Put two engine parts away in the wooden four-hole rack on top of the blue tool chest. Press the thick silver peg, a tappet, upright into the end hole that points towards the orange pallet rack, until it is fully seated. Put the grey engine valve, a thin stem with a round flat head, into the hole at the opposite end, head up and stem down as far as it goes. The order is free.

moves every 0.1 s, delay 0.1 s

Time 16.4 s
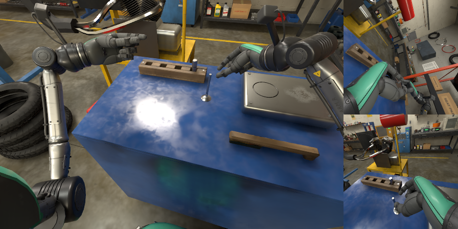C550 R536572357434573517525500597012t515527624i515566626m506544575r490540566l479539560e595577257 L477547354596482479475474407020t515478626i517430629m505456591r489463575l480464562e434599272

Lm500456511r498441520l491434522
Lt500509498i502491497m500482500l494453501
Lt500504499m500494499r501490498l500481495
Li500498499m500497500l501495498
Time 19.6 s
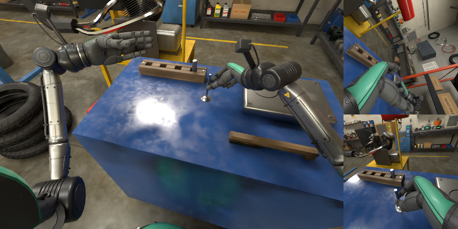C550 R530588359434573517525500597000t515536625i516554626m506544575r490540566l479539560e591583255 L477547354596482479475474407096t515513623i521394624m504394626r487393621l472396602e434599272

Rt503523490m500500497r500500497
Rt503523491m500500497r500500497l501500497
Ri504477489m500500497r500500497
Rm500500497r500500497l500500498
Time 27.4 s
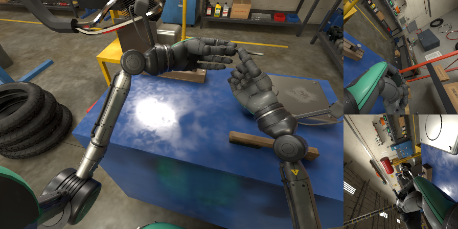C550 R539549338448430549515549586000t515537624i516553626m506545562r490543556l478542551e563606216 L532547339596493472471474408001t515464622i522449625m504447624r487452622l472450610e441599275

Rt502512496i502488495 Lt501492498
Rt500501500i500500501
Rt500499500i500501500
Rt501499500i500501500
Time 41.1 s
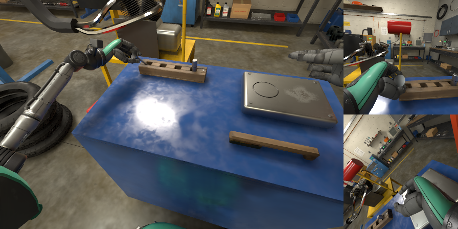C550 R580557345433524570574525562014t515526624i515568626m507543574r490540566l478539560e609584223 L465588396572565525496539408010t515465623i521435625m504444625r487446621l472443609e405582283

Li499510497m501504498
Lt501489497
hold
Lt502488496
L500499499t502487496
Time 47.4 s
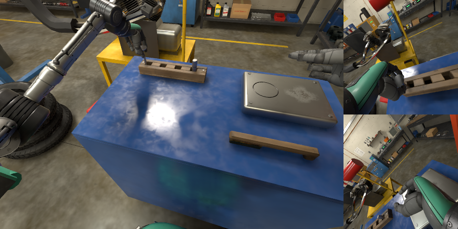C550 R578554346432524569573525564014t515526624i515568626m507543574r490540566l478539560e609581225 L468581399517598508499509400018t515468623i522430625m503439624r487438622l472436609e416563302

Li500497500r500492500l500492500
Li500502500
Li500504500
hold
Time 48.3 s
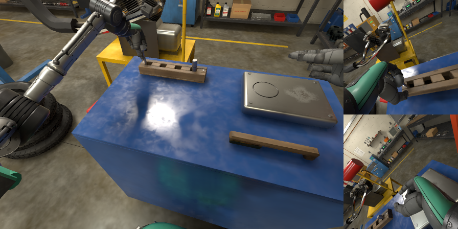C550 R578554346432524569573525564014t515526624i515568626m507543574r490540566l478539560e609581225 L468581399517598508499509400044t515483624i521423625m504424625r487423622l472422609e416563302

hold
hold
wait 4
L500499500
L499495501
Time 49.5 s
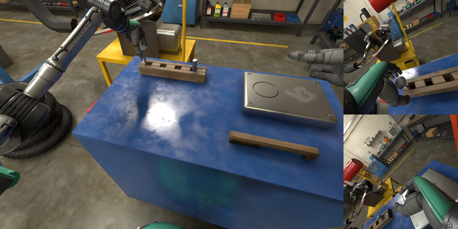C550 R578554346432524569573525564014t515526624i515568626m507543574r490540566l478539560e609581225 L468577400516598508499509400063t515493624i521414625m504414625r487414622l472411609e417561303

L495469495502500499500
L489469485506500496500
L484471477509500494500
L481474473511500493500
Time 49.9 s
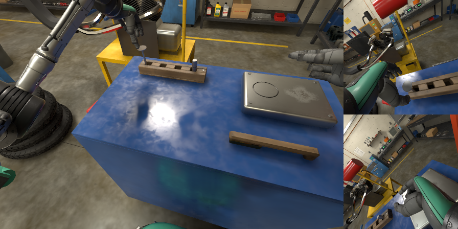C550 R580557345433524570574525562014t515526624i515568626m507543574r490540566l478539560e609584223 L469568398519597512497513401063t515493624i521414625m504414625r487414622l472411609e415562305

L482476473511501493500
L484478475510501494500
L486480477509500494500e470494474
L488483480508500495500
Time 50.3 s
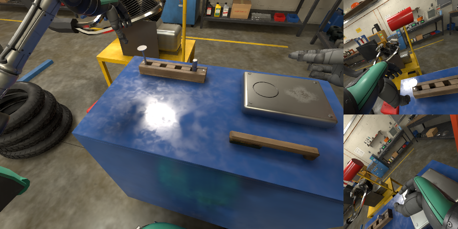C550 R578554346432524569573525564014t515526624i515568626m507543574r490540566l478539560e609581225 L459555388527592527500528404063t515493624i521414625m504414625r487414622l472411609e400560292

L489485482507500495500
L490487485505500496500
L492489488504500497500
L495493493503501498500
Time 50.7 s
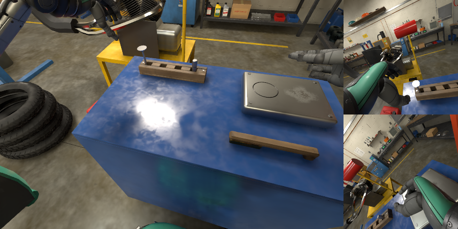C550 R578554346432524569573525564014t515526624i515568626m507543574r490540566l478539560e609581225 L455548380533587537503538408063t515493624i521414625m504414625r487414622l472411609e391557283

hold
hold
hold
hold
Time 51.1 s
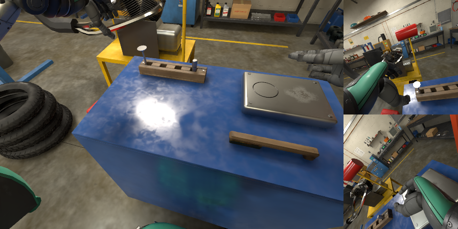C550 R578554346432524569573525564014t515526624i515568626m507543574r490540566l478539560e609581225 L454547379535585539503541409063t515493624i521414625m504414625r487414622l472411609e388556280

hold
L500500500
hold
hold
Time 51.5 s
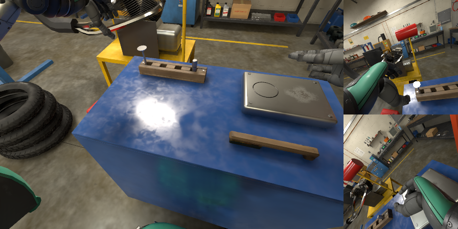C550 R578554346432524569573525564014t515526624i515568626m507543574r490540566l478539560e609581225 L454547379535585539503540409063t515493624i521414625m504414625r487414622l472411609e388556280

hold
hold
hold
hold
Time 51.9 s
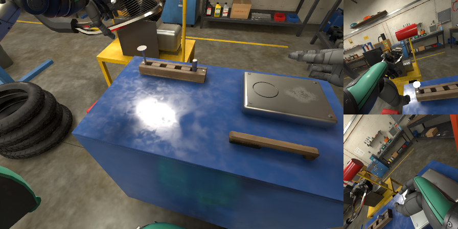C550 R578554346432524569573525564014t515526624i515568626m507543574r490540566l478539560e609581225 L454547379535585539503540409063t515493624i521414625m504414625r487414622l472411609e388556280

done
